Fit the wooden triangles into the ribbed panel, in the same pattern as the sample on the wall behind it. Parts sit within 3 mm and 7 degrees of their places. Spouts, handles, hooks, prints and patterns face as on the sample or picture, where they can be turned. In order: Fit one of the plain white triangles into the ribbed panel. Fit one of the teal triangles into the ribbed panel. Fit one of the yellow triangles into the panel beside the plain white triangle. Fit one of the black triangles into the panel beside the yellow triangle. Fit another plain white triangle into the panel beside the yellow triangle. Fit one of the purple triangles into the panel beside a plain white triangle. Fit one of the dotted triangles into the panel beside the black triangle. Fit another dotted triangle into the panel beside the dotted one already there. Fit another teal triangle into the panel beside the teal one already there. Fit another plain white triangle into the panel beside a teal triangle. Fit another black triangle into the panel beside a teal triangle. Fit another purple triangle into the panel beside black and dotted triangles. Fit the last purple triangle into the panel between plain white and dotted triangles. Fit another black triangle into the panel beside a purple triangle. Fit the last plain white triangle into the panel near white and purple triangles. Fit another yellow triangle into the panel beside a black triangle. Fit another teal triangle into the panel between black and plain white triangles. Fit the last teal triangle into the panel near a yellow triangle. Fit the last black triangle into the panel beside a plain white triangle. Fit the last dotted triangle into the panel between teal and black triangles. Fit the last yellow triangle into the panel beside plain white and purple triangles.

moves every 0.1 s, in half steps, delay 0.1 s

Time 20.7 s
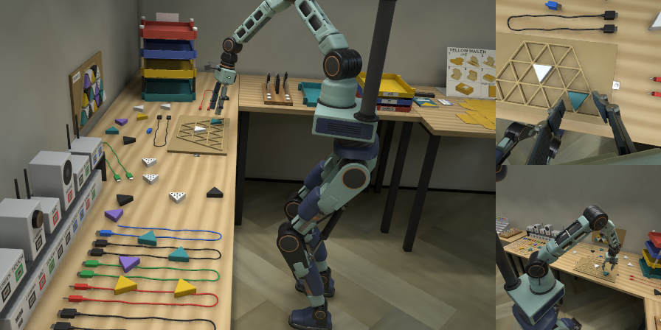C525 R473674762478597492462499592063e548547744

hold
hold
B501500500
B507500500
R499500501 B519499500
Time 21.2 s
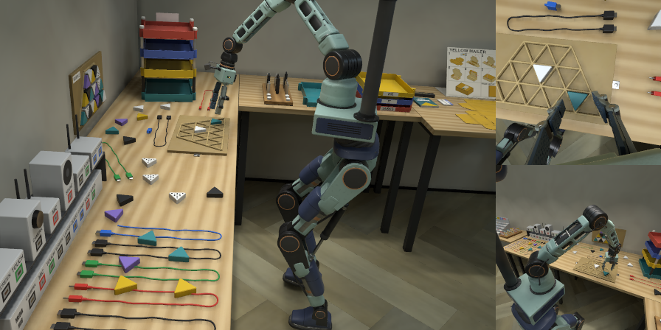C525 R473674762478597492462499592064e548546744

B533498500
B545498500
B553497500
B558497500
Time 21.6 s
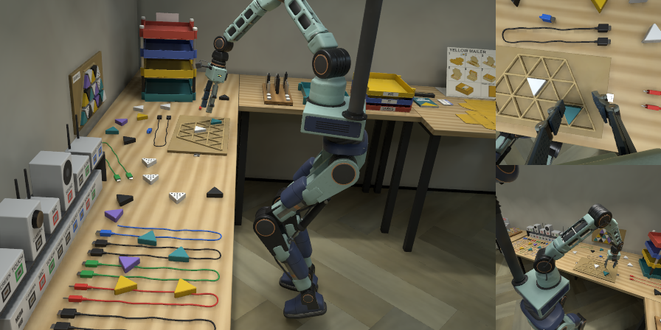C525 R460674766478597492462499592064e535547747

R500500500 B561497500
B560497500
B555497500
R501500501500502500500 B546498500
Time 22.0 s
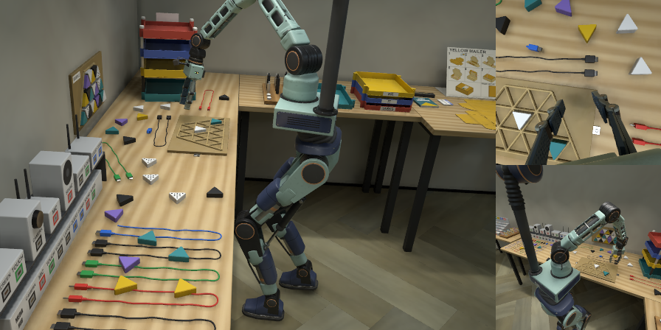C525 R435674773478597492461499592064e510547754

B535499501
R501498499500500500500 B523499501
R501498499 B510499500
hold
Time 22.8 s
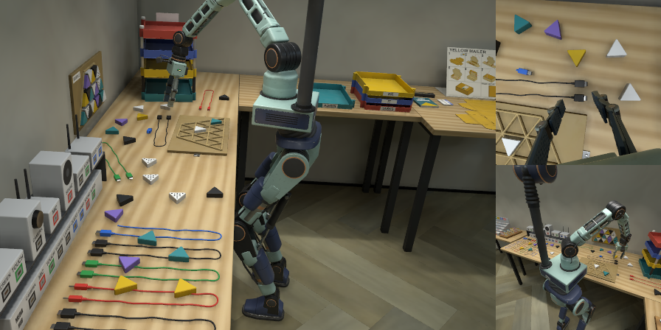C525 R419674777479597492462499592064e493547759

R496500498500502500500
R492502497501506499500
R485504495502512496500
R476504492502516496500
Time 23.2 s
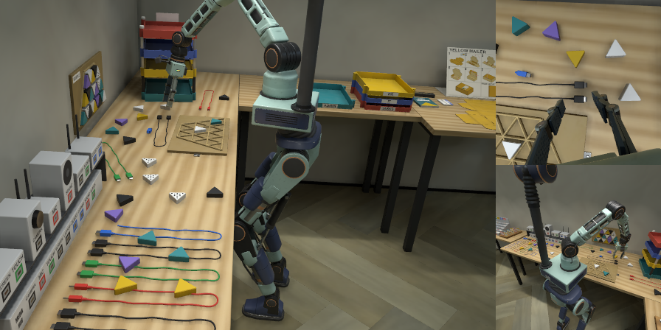C525 R417675777479598493466499594063e491547757

R466506491502522493500
R459506489503528492500
R451508486502530490500
R448508486502532490500
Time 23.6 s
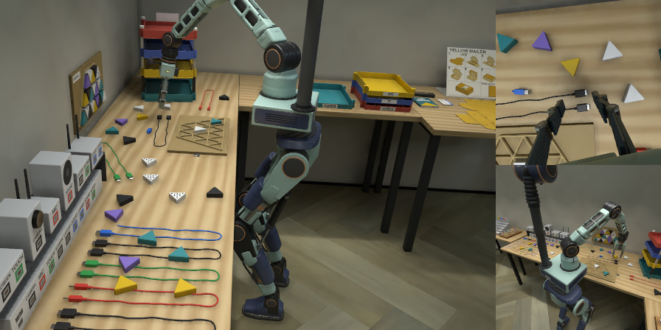C525 R408676774484599498486500599064e480550750

R445510486502534490500
R444510484502534490500
R448512486500532492500
R454514486500532492500
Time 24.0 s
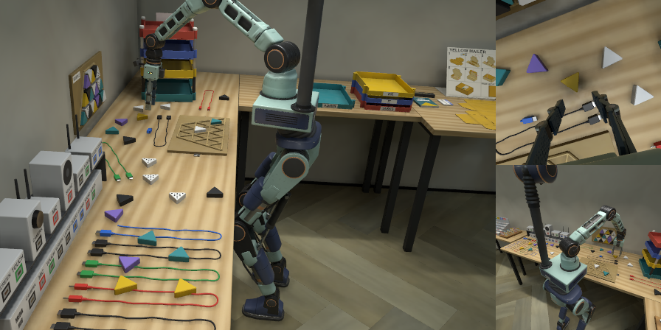C525 R397678771491600501508500600063e471556743

R458514488500530492500
R463514490499528493500
R472518494497524494500
R480520494499516496500
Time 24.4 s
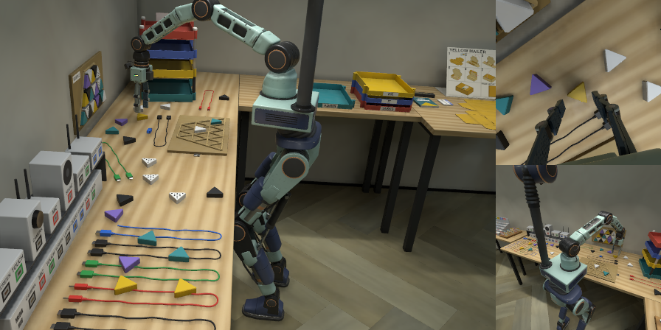C525 R389681769498600501531500595064e462567738

R492520497500510497500
R496516498
R499512501501502501500
R500506500
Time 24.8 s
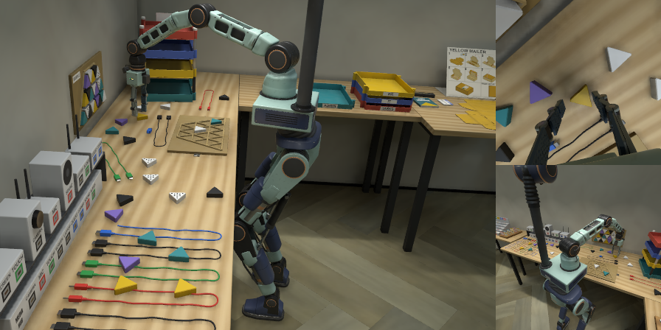C525 R387685768500600501537499593064e459574738

hold
R500500500
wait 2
R498506504
R497514506499498499500
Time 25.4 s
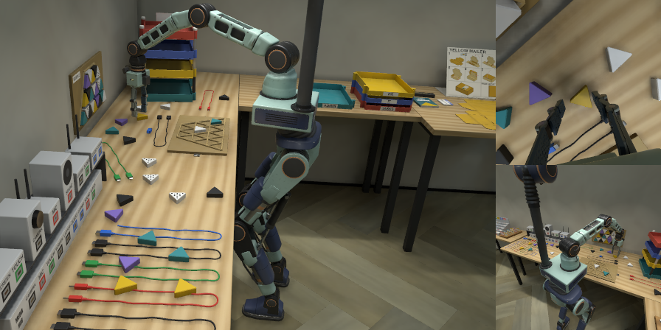C525 R387686768499600501537499593063e458575738

R497518506
R498516504
R499508501
R500506500
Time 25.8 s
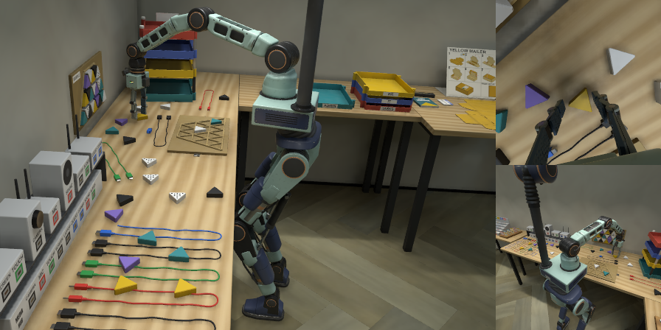C525 R386689769500600501536499593064e458578738

hold
hold
R500498500499500501479
hold
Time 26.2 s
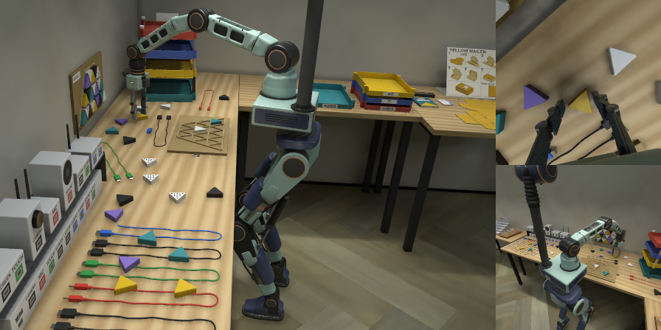C525 R386690769500600501536499593064e458579738

R500500500500500500500
hold
hold
hold
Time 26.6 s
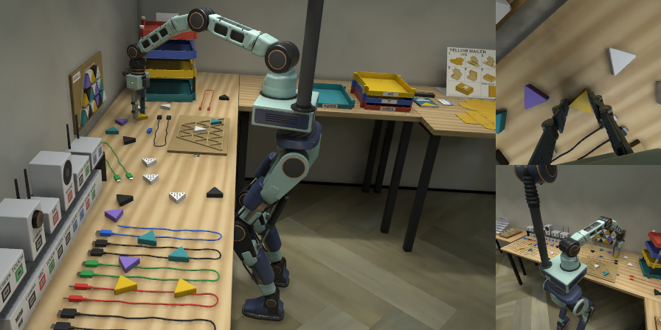C525 R386689769499600500536500593047e458578739

R500500500500500500495
R500490500
R501474499500498500500
R512452492500494500500
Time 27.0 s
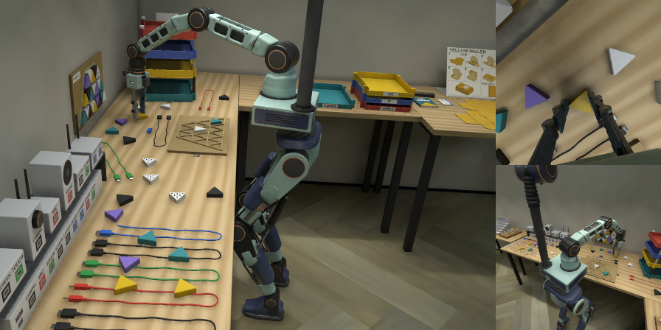C525 R386688769499600500536500593046e458578739

R527440482500488500500
R553448466500480500500
R575464454499472499500
R586478446499466499500
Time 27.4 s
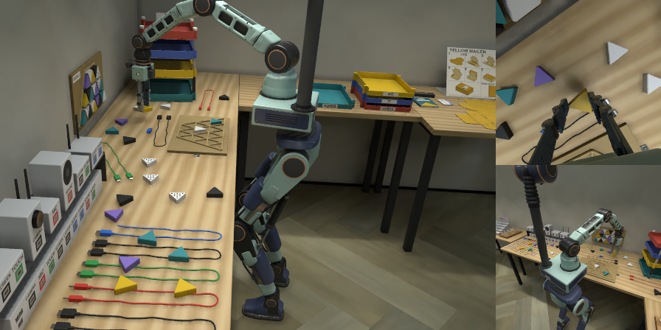C525 R395677763499600501524500597046e463563737

R588490444500464497500
R589498443500462497500
R589500443499462499500
R589500443499464499500
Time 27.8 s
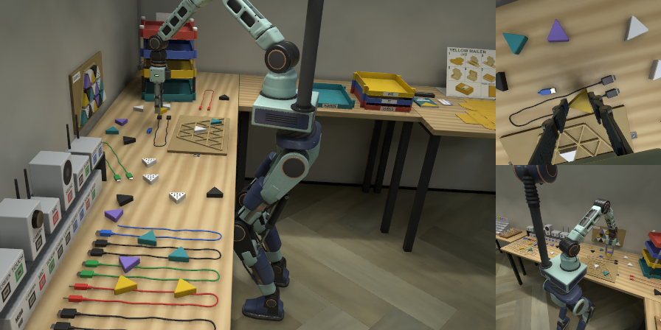C525 R414675751499600501497499600046e473545733

R588500444500464497500
R586500443500464497500
R585504444499464499500
R581508448499464499500
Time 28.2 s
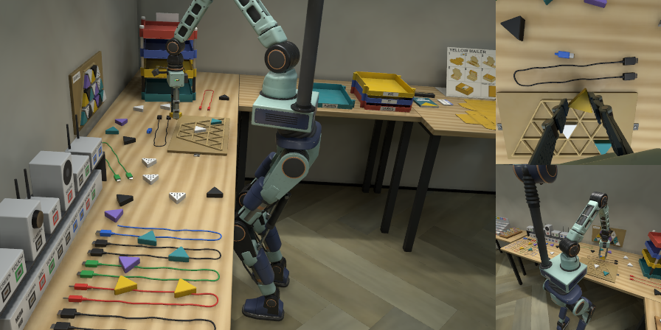C525 R435675737499600501466499594046e485533728

R569514457499470499500
R545526472499480499500
R523536486500486497500
R509532495
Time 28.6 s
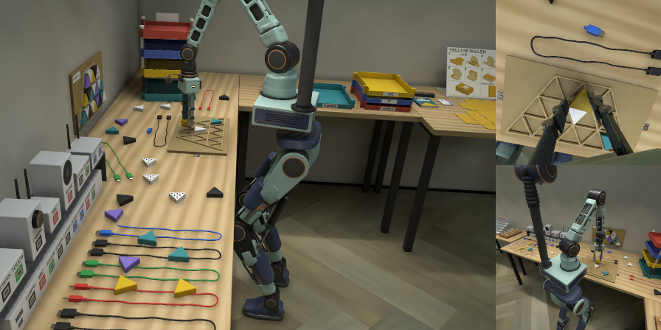C525 R446681730499600501450499586046e485532726

R501520499
R500510500
hold
R500500500
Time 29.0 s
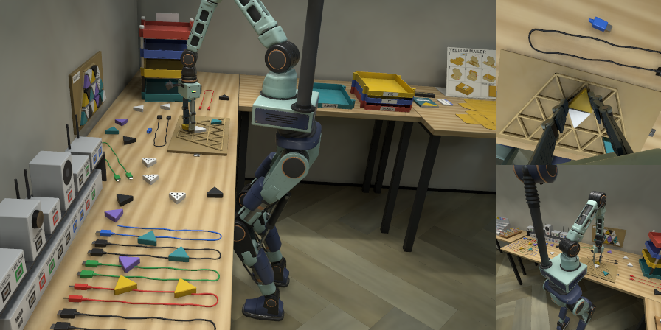C525 R446684730500600501449499586046e482534727

hold
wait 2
R500504500
R499510501499500501500
R497512500
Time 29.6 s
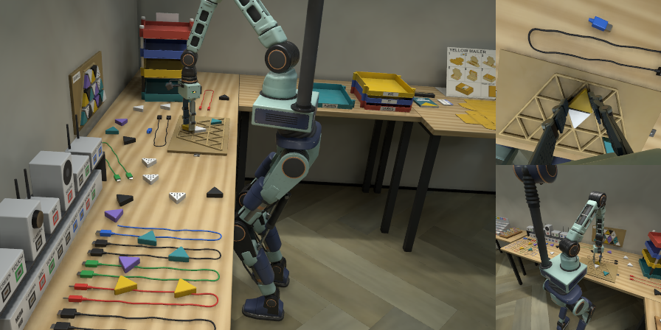C525 R446684730500600501449499586046e482534727

R500512500
R500508500
R500504500500500500510
R500502500500500500505
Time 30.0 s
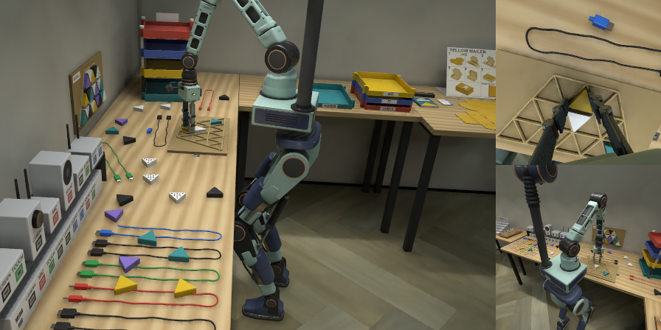C525 R446687730499600500449500586047e481536728

hold
hold
R500498500
R500488500
R497476497500500500512
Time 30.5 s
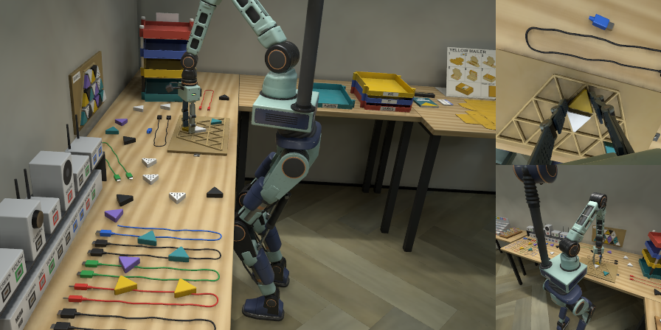C525 R446687730499600500449500586052e481536728

R476464487500504500500
R451460475500512500500
R426472463500520500500
R411486452500526500500
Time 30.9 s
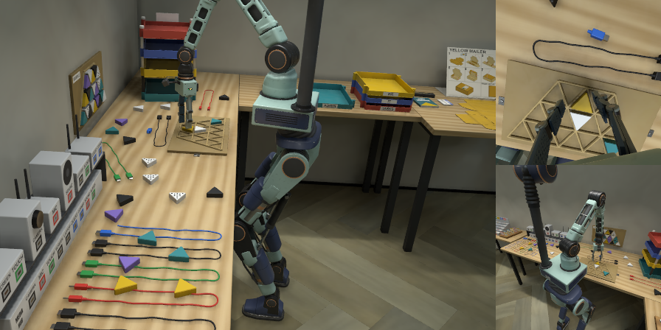C525 R441680728499600500453499588064e483533725

R408496449500530500500
R405498449500532500500
R407500451500532500500
R405502449501532501500
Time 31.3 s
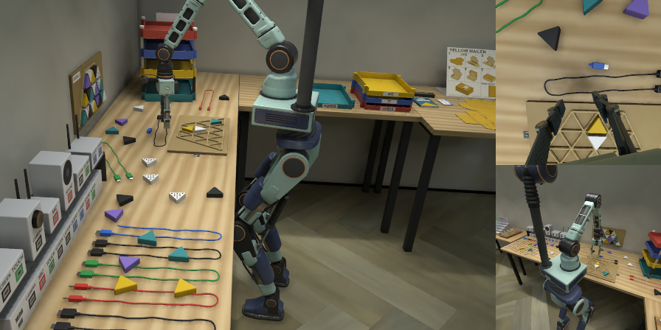C525 R421677717500600500473500596064e475538717

R407504451500532503500
R408504452500532503500
R415508457499532501500
R425516458500532500500
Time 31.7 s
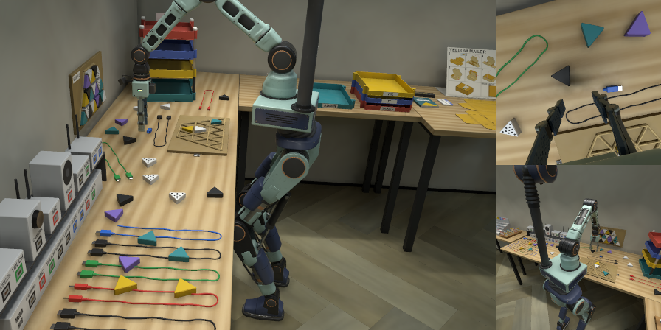C525 R400678706499600500498500600064e464548708

R444526470501526501500
R464532482500520503500
R483528494500512503500
R494520497500506503500
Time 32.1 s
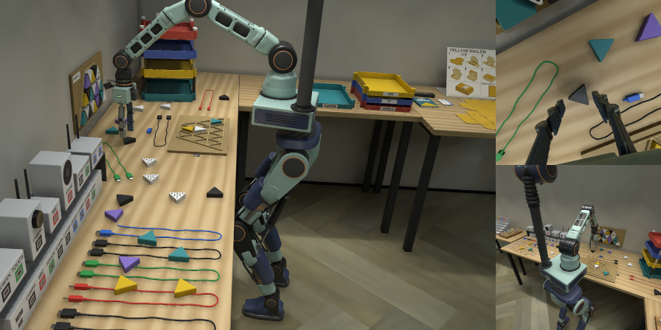C525 R387683699500600500519500598064e457560702

R500510500
hold
hold
hold
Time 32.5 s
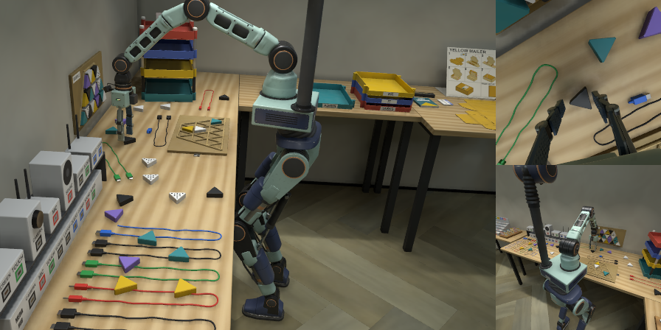C525 R387686698499600500521500598064e456562701

R500508500
R500516500500498500500
R500518500
R500514500
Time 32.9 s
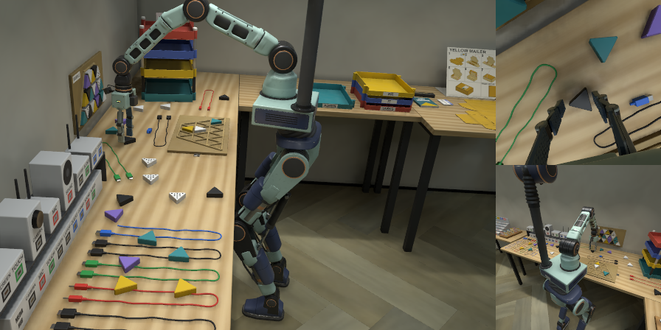C525 R387688698499600500521500598064e456563701

hold
hold
R500500500500500500479
hold
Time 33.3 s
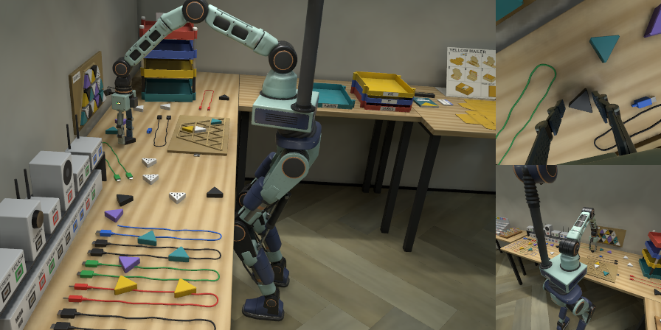C525 R386689698499600500520500598063e455564701

hold
hold
hold
hold
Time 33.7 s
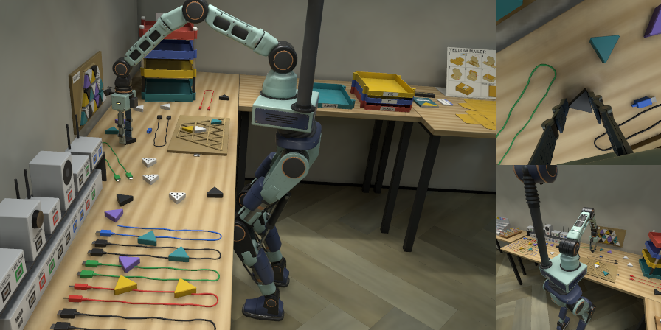C525 R386689698499600500520500598046e455564701

R500498500500500500495
R500486500
R503472503
R515450513500502500500
R533438526500506500500
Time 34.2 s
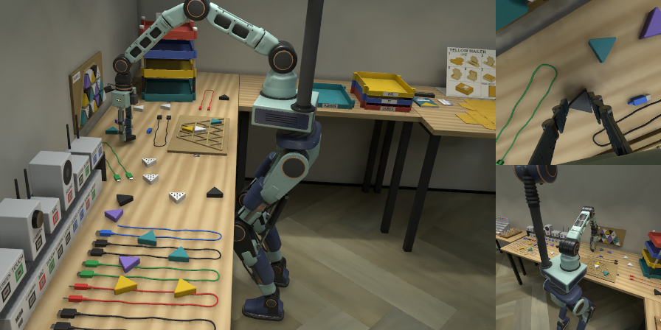C525 R387685699499600500521500598046e456562701

R557446545500510500500
R578468562500512497500
R584486569500514497500
R586494570500514497500
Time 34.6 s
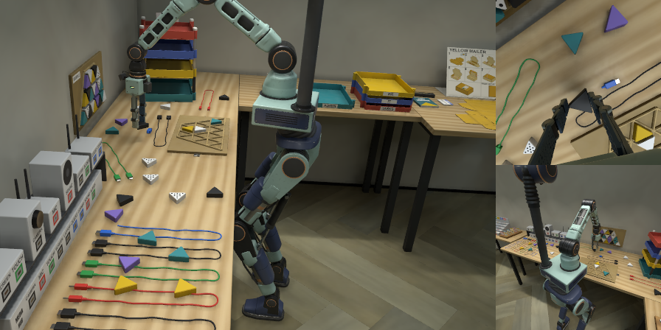C525 R403675712498600500530500596046e467545708

R587498569500514497500
R586500567500514500500
R586502567500514500500
R584502569500514497500
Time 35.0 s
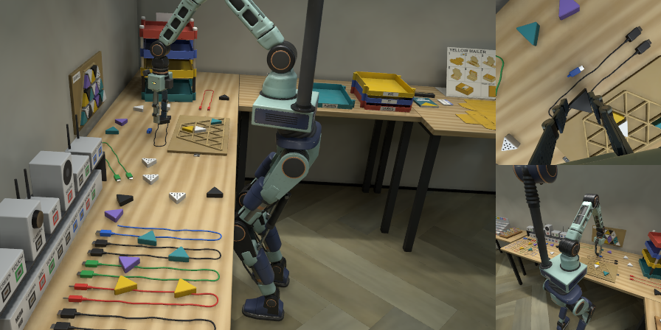C525 R420675725498600500538501592046e474538713

R579506566500514497500
R571512557501512499500
R551524540501510499500
R530534523
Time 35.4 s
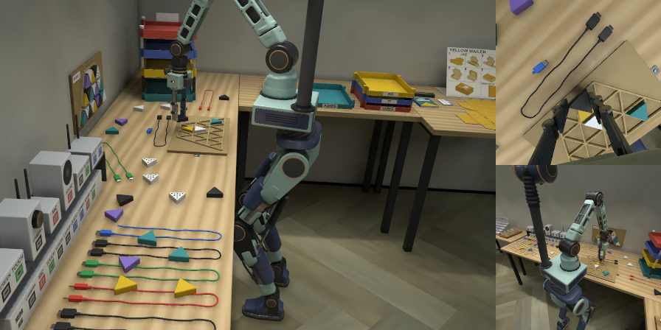C525 R437677739499600501547500588046e481533721

R511532509500502500500
R503522500
R500512500
hold
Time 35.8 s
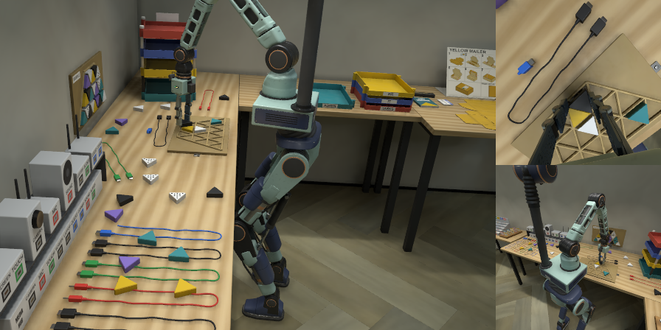C525 R439684741499600500549500587046e479537724

R500500500
hold
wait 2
R500504500
R500510500501502499500
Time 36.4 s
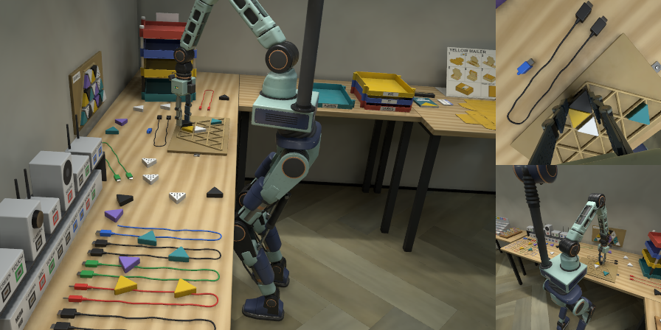C525 R439684741499600500549500587046e479537724

R499514501
R499512501
R500508500
R500504500500500500510
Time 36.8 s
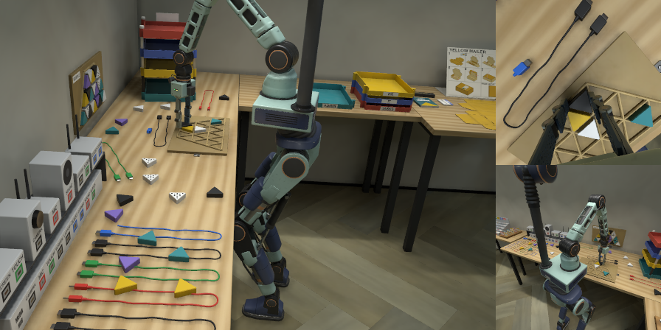C525 R439686741499600501550499587046e476539724

R500502500499500499505
R500500500
hold
R500498500
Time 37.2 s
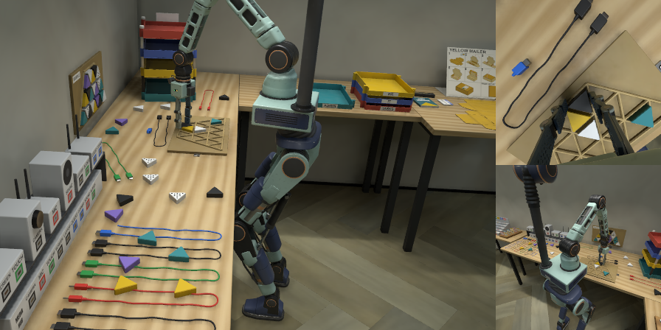C525 R439687741500600500550500587051e476539725

R500488500
R497474503501500501512
R480462519501498501500
R461460540
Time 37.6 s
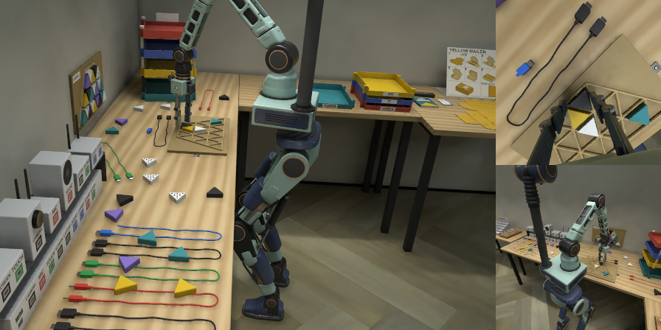C525 R438683741499600501549499587058e478537724

R442472561500496503500
R432486570501494504500
R426494576503494506500
R424500577503494506500
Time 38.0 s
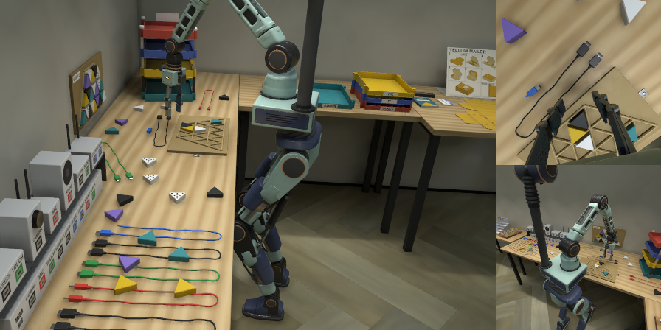C525 R423677757497600502546500589063e477541730

R426502579504492507500
R426502579504492507500
R426500576504494507500
R426500576504494507500
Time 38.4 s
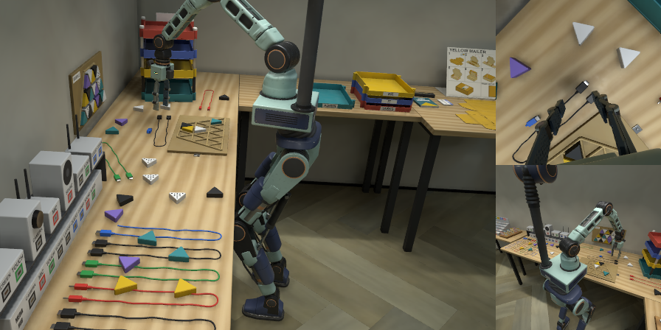C525 R409677772493600503541500591063e473549737

R424502577504494507500
R424504577504494507500
R427508572503492509500
R437514565503492509500
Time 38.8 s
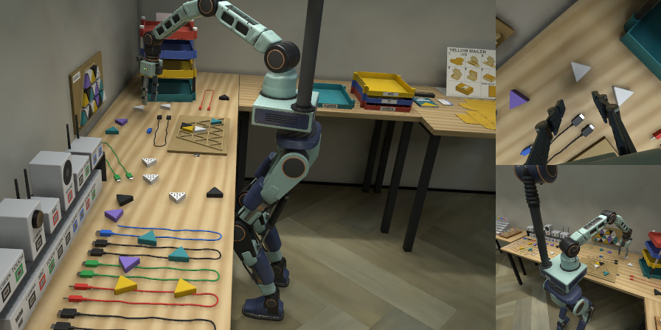C525 R392677789489599505537499593063e467564745

R453524550503494506500
R467532532503496506500
R483528514
R496518504
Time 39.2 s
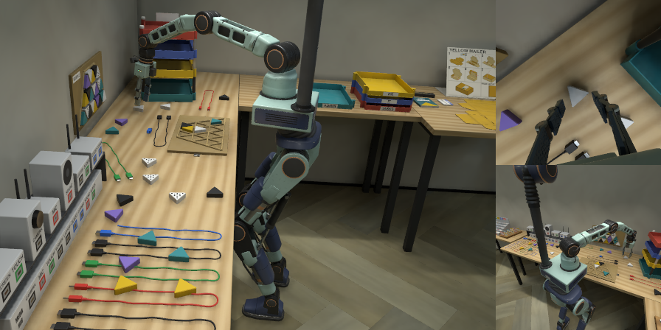C525 R384683798486599505533500594063e464582751

R499508501
hold
hold
hold
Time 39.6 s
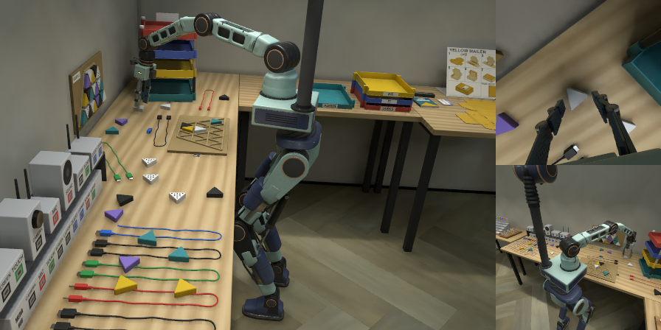C525 R383685799485599506533499594063e463585751

R501508499501502501500
R501514499501506501500
R501516499500506500500
R503516500500504500500
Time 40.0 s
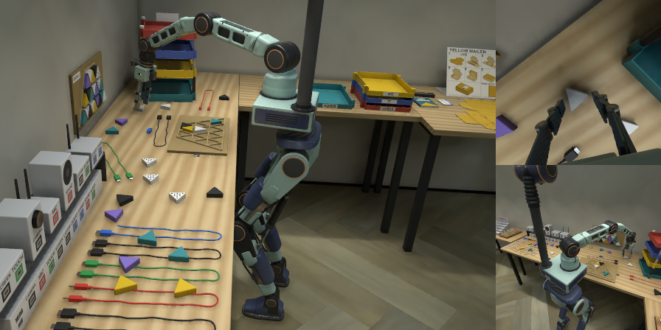C525 R384687799485599507536499593063e463584751

R501512501
R500506500
hold
R500500500500500500479
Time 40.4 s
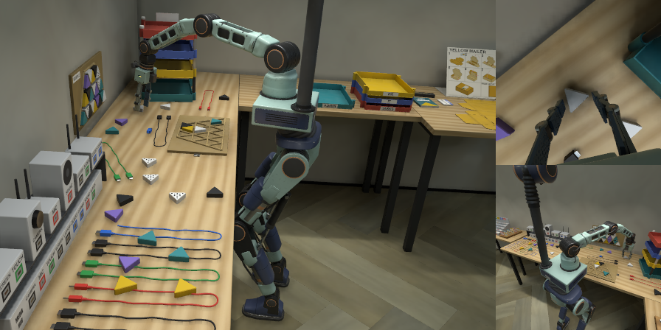C525 R384689799485599507537499593063e463585751

hold
hold
hold
hold
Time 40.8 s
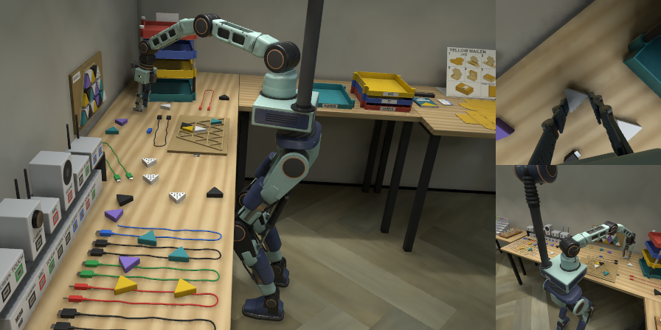C525 R384689799485599507537499593047e463585751

hold
R500498500500500500495
R500488500
R503474497
R512452486500506500500
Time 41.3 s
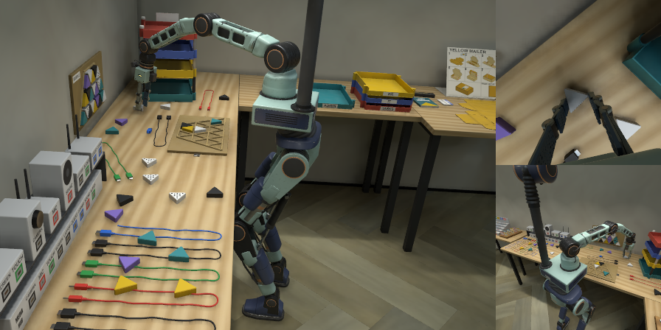C525 R384686799484599507537499593046e463583751

R522440471500512500500
R538446447499522499500
R556464428499530499500
R563482418500534497500
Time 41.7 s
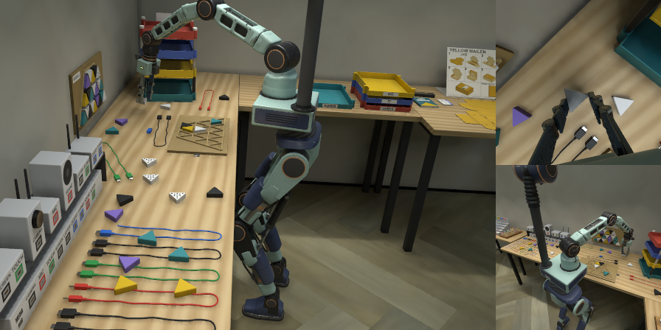C525 R390676790485598509548500588046e466568746

R566492416500536497500
R567500414499538496500
R569500413497536497500
R567500414499536499500
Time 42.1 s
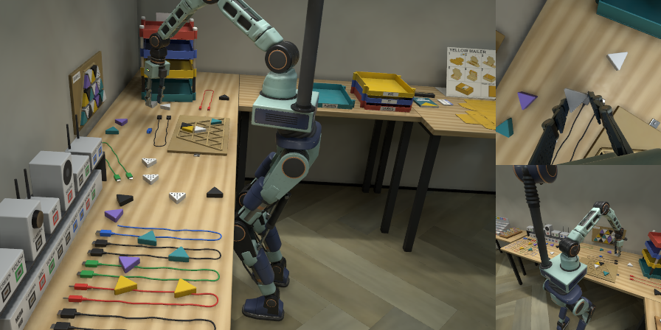C525 R406674769488599512572500569046e470546728

R566500416499536499500
R563500415500536497500
R563500415500536497500
R565500417500536497500
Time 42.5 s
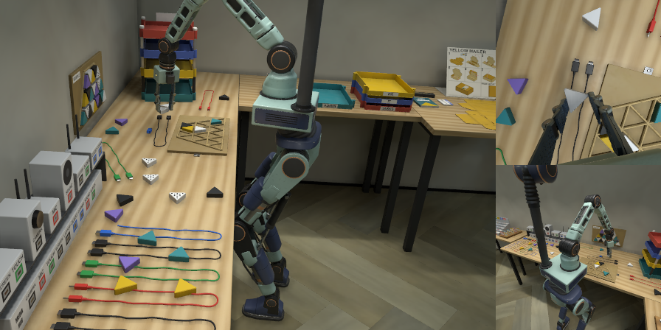C525 R419674752491599515587500549046e473539716

R565500417499536499500
R565502417499536499500
R563502418499536499500
R559506422501534499500
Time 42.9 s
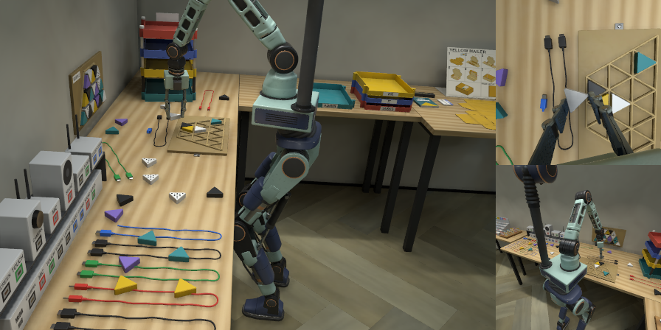C525 R433675734495599516597501524046e478533700

R553512431501532499500
R535526453499524499500
R519536476499514499500
R507532490
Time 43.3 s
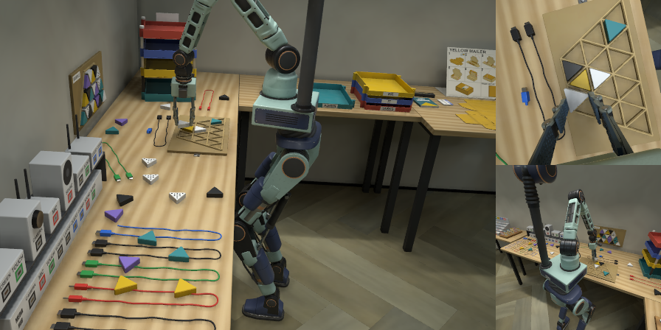C525 R443680721499599516600500502046e479534687

R503520497
R500510500
hold
hold
